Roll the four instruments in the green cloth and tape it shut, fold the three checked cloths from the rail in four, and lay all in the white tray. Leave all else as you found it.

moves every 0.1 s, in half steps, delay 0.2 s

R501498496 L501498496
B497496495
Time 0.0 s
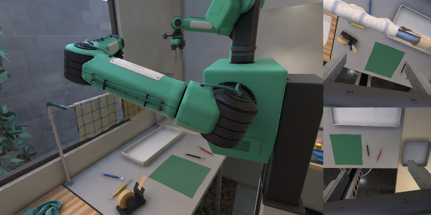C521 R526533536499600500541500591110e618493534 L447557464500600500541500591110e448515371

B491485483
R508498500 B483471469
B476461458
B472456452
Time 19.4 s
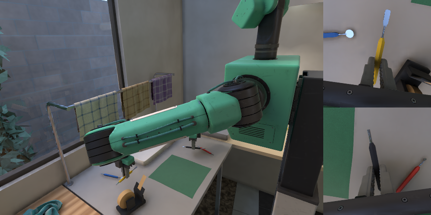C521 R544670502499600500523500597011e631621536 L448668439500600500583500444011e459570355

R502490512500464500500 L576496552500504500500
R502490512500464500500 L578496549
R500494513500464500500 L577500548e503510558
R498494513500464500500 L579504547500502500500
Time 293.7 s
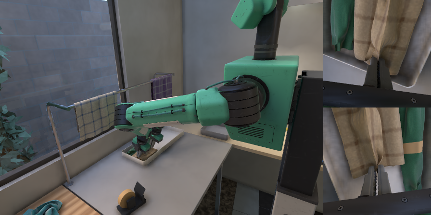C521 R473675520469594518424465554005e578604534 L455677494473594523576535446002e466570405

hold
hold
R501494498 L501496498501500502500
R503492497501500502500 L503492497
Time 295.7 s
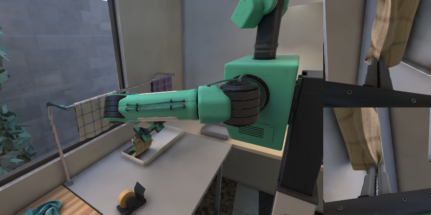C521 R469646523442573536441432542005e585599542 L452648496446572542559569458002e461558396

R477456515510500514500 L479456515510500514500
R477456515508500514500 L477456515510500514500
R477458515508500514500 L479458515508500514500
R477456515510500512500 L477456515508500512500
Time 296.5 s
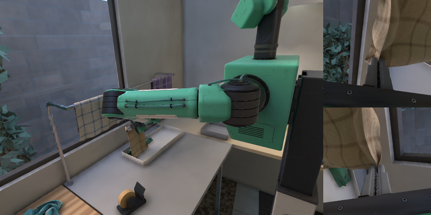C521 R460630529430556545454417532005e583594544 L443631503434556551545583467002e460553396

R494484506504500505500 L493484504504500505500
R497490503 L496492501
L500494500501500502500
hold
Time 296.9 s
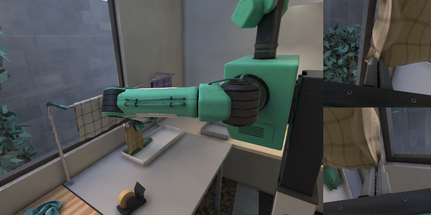C521 R457625532428551547459414530005e582593544 L439626505432550553541586471002e460552396

R502496499
hold
hold
hold
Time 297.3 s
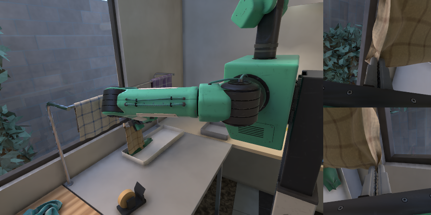C521 R456624532428551547459414530005e582593544 L439626505431550553540587471002e460552396

hold
hold
hold
hold
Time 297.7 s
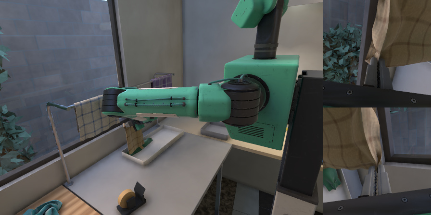C521 R456624532428551547459414530005e582593544 L439626505431550553540587471002e460552396

hold
hold
hold
hold
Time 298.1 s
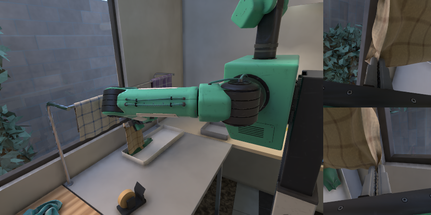C521 R456624532428551547459414530005e582593544 L439626505431550553540587471002e460552396

hold
hold
hold
R505500496 L503500497
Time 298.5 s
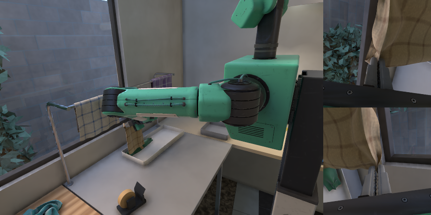C521 R456624532428551547459414530005e582593544 L439626505431550553540587471002e460552396

R508504493 L506504494499500498500
R514510490499500498500 L514510490497500497500
R517514488497500497500 L517514488496500495500
R523518485496500495500 L521518485496500493500
R526522482496500493500 L524520482496500493500
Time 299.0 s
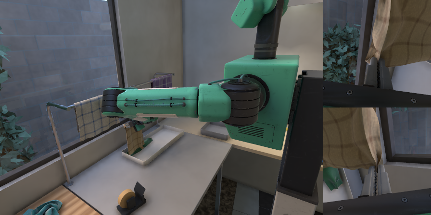C521 R458626531428551547458414530005e582594544 L440627504432551552542586470002e460552396

R525524480496500493500 L526522482496500493500
R524524482496500493500 L524524482496500493500e501504504
R524524484495500491500 L523526485493500492500
R524526484493500492500 L524524484493500492500
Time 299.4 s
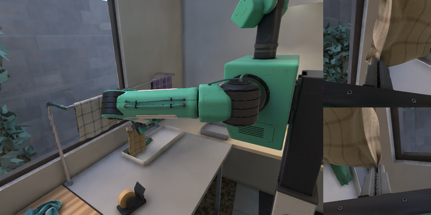C521 R462631527431556545454417533005e585596544 L445632501435556551546583467002e460554394

R524526484493502492500e502504499 L526526484495500491500
R526526482495502491500e502504499 L526526482495500491500
R524524482496500493500e504506499 L524526482493500492500
R524526482493500492500 L524526482493500492500
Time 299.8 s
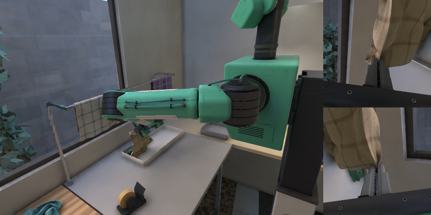C521 R467637524434563542449422537005e586597544 L450638498439562548551578464002e460555394

R524526484493500492500 L524526484493500492500
R524524484495500491500 L524526482495500491500
R524526482495500491500 L524524482495500491500
R523526480493500492500 L524524482493500492500
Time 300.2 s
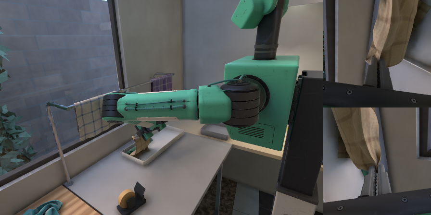C521 R472642521438568540445427540005e588599544 L455644494443568545556573460002e460557394

R526526482493500492500 L524526482493500492500
R526524484493500492500 L526526482493500492500
R524524482493500492500 L526526482493500492500e502504508
R526526482493500490500 L526526482493500492500e502504506
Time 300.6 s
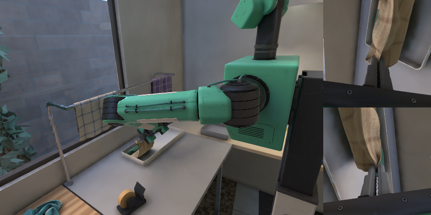C521 R476648517442573537441432542005e589601543 L459649491447573542560568457002e460559394

R526526482493500490500 L524524484495500491500
R523524485493500492500 L523524485493500490500
R512526490493500492500 L514526490493500490500
R502528499493500490500 L501526498493500490500
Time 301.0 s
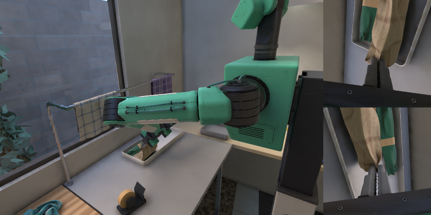C521 R482654513448579533436439546005e591603543 L465656487452579539564561454002e460561394

R492526507493500490500 L490524507493500490500
R483522512493500490500 L483522513493500490500
R479520515493500490500 L479522515495500491500
R479520515493500492500 L479522513495500491500
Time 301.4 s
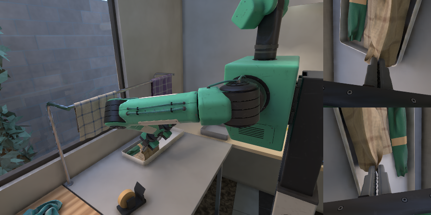C521 R483660513453584529432445549004e590604541 L465661486458584534568555451002e461562395

R479520515495500491500 L479520513493500492500
R481520514495500491500 L481520514493500492500
R481522514493500492500 L481522514495500491500e511512524
R483524513494500494500 L481522514496500493500e513512528
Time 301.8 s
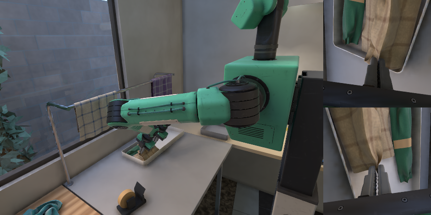C521 R477666517460588524428454552004e585604539 L460667490464589530572546448002e462564399

R483522513496500493500 L481522512496500493500
R483522512496500493500 L483522512496500493500
R483518512496500493500 L483518512496500493500
R486516510496500495500 L486516508496500495500
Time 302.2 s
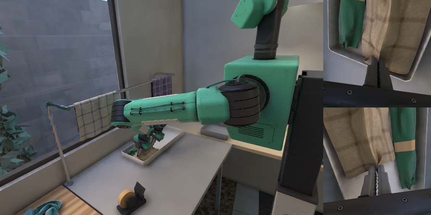C521 R473671520465592520425460553004e580603536 L456672493470592526575539447002e464566403

R492510507497500497500 L492510507497500497500
R495504504 L495504504
R499500502499500498500 L498500501
hold
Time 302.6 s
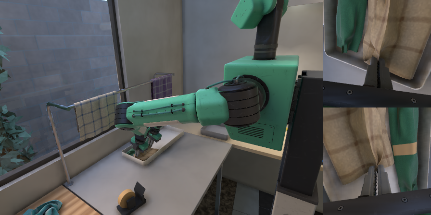C521 R470675522469594517424465554004e576603533 L453676496474594523576535445002e467570406

hold
hold
R503494497501500502500 L503494497
R505490496503500503500 L505490496501500502500
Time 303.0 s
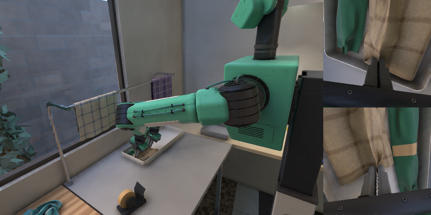C521 R469675522470594517423466554004e575603532 L452677496474594523576535445002e467570407

R507486496504500505500 L507484496504500505500
R508480493504500507500 L508478493506500506500
R512470492507500510500e513492517 L512472490507500510500
R514464490510500512500 L514466490508500512500
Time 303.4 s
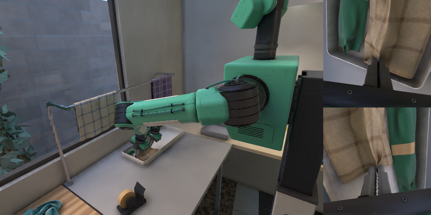C521 R470673522467593519425462554004e577603533 L453674496472593525576537446002e466569406

R510458493511500515500 L512458492509500516500e491476490
R506452494512500517500 L507452496512500517500e491476490
R500448500512500519500 L500450500514500519500e492480488
R493448504514500519500 L493450504514500519500
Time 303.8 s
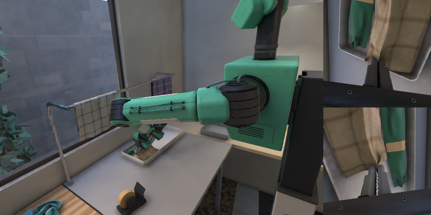C521 R472666520458587526429451551004e581602537 L455667494462587531571549449002e464564402

R490450507514500519500 L489450505512500519500
R488450508514500519500 L488448508512500519500
R486448510514500519500 L488448510514500519500
R488448508515500521500 L488450508514500519500
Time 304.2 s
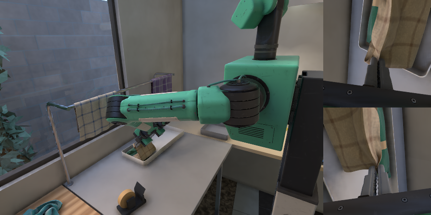C521 R471656521448579533436439546004e585601541 L453658495452579538564561454002e462560399

R488448508515500521500 L488450508515500521500
R488448508513500521500 L486448510515500521500e499494496
R486450510513500521500 L486450510515500521500e499494498
R485454511515500521500 L484452509515500521500e499498498
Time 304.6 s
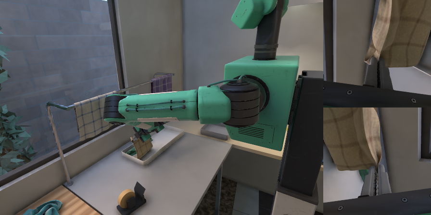C521 R467644524436565541447424538004e586600542 L450645497441566547553575462002e461558396

R485456511517500520500 L484456509515500521500e500502500
R484456509515500521500 L485456511515500521500e501502502
R485456511515500521500 L485456511515500521500e501504504
R485454511515500521500 L485454511515500521500e502502506
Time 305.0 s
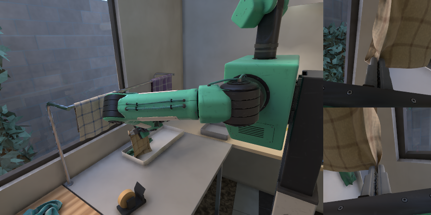C521 R464634526428550548459414529004e587599543 L446636500432551553542586471002e460557395

R485454511515500521500 L485456511513500521500
R483458512515500521500 L483458512513500521500
R477462515515500521500 L478462517515500521500
R472468519514500519500 L470468519514500519500
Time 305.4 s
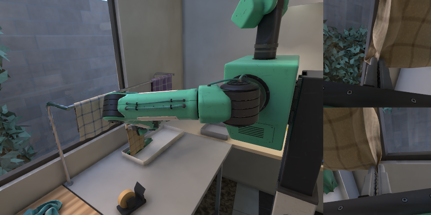C521 R461626529422536552471407521004e587599543 L443627502426536557530593479002e460557395

R469480522511500515500e481494493 L468478520511500515500
R469488522508500512500 L468488520508500512500
R474492518507500508500 L474494518505500509500e508510519
R481492514504500505500 L481494514504500505500e506504521
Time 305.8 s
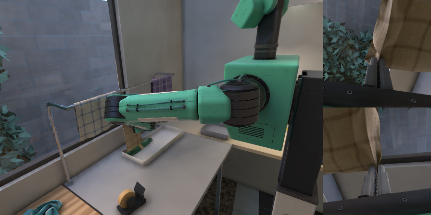C521 R454620533418519555485402511004e584599542 L436621507422519560516598489002e461559397

R490494507503498503500 L490494507503500503500
R495496504 L495496504
R499496502501500502500 L498496501501500502500
hold
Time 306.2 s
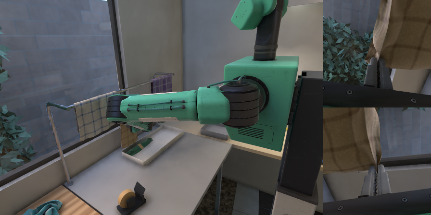C521 R450619536418515555488401508004e582599541 L432620510422515560512599491002e462560400

hold
hold
hold
hold
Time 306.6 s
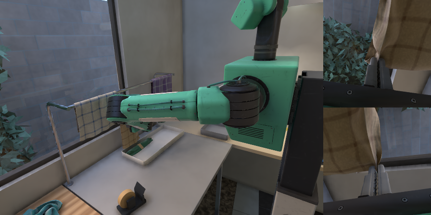C521 R449619537417514555489401508004e582599541 L432620510422515560512599491002e462560400

hold
hold
hold
hold
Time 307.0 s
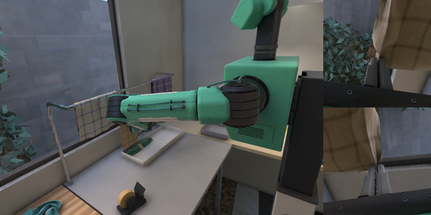C521 R449619537417514555488401508004e582599541 L432620510422515560512599491002e462560400

hold
hold
hold
hold
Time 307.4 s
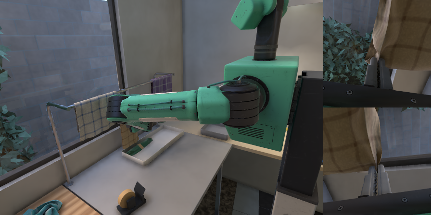C521 R449619537417514555488401508004e582599541 L432620510422515560512599491002e462560400

hold
hold
hold
hold
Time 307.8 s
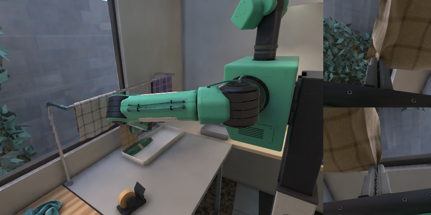C521 R449619537417514555488401508004e582599541 L432620510422515560512599491002e462560400

hold
R503500497 L504500499
R506506494499500498500 L507506496499500498500
R510514491496500495500 L512514492498500494500
R515520489493500492500 L515520489495498491500
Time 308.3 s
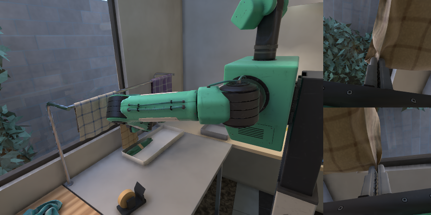C521 R450619537417514555488401508004e582599541 L432620510422515560512599491002e462560400

R523522485490500486500 L523522485492498486500
R526522482488500483500 L528522481488500483500
R530520481488500481500 L529518479488500481500
R529518479486500481500 L531518478486500481500e497482497
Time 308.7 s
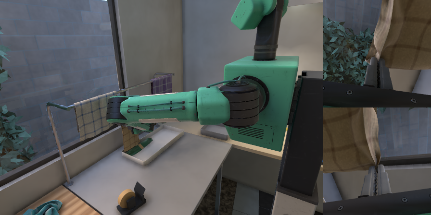C521 R452623534419522554482403513004e583600541 L435625508422522559519597487002e462561399

R529516479486502481500 L532518480486500481500
R530516481486502481500e499488504 L530518481486500481500
R530518481486500481500 L530518481488500481500
R529520479488500481500 L531520478488500481500
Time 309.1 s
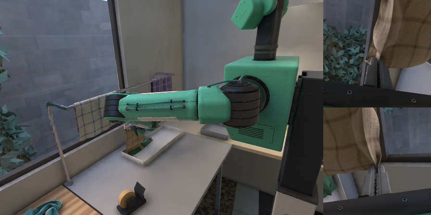C521 R457627531422536551470407521004e585599543 L440629504426537557530593479002e461557397

R529524479488500483500 L529524479488500483500
R529524479490500486500 L528524481490500486500
R530526481490500486500 L530524481490500486500
R530524481490500486500 L530524481490500486500
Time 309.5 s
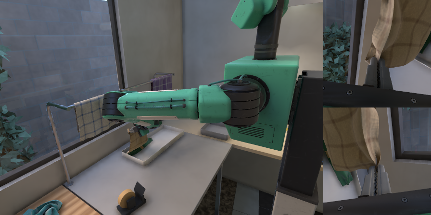C521 R463632526428552547458414530004e586597544 L446633500432552552542586471002e460555395

R528524481492500486500 L528526481492500486500e501498502
R528526481492500488500 L528528481492500488500
R526528482493500490500 L526526482493500490500
R526528482493500490500 L526526482493500490500
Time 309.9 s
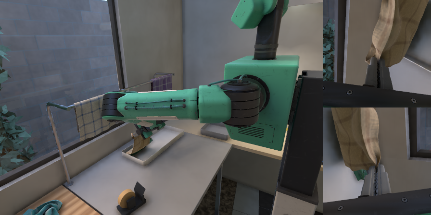C521 R470638522435563542449422536004e588598544 L453640496439563548552578464002e460555395

R525526480493500490500 L526526482493500490500
R526526482493500490500 L526528482493500490500
R526528482493500490500 L526528482493500490500
R526526482493500492500 L526526482495500491500
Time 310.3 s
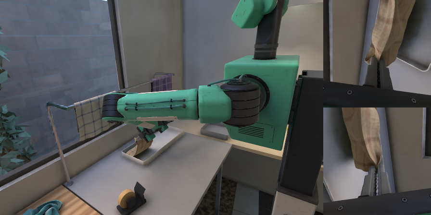C521 R475644519439569539444428540004e589600543 L457645493443569544557572460002e460557394

R526528482493500492500 L526526482495500491500
R526526482493500490500e499504498 L526528482493500490500e502506506
R526526482493500490500e499504498 L526528482493500490500
R523526485493500490500e501506496 L523526485493500492500
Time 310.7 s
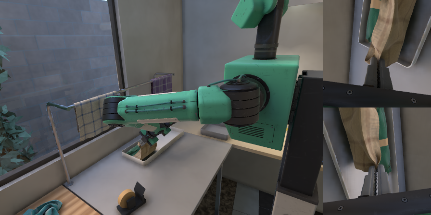C521 R480651514445576535438435544004e591603543 L463652488449576541562565457002e460560394

R514528492493500490500e496506493 L512526492493500490500
R500528500493500490500e487502491 L500526500492500488500
R488526508493500490500 L488526508493500490500
R481522512493500490500 L481522514493500492500
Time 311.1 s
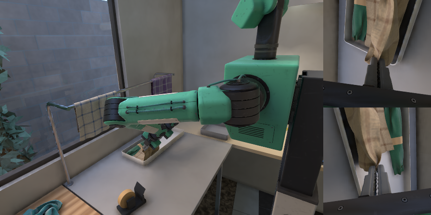C521 R484657512450581531434441547004e591604542 L467658486454581537566559454002e461561395

R479522515493500490500 L477520515495500489500
R480520517493500492500 L477520515495500489500
R477518515495500491500 L479520515493500492500
R478520517495500491500 L479520515494500494500
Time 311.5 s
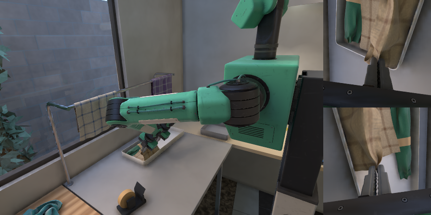C521 R481663514458587526429450550004e588603540 L463664488462587532571550450002e462562398

R477522515494500494500 L477522515496500493500
R479524515494500494500 L477522515496502493500
R481522514496502493500 L479522515496500493500
R481520514496500493500 L481522514496500493500e514516527
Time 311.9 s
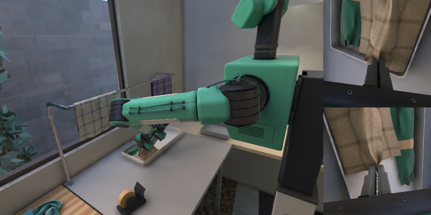C521 R475668518463590522426457552004e583603538 L458669492467590528574543448002e463565402

R481518514496500493500 L481518512496500493500
R485514513496500495500 L483514512496500495500
R490510507497500497500 L490510507497500497500
R495506504 L494506502
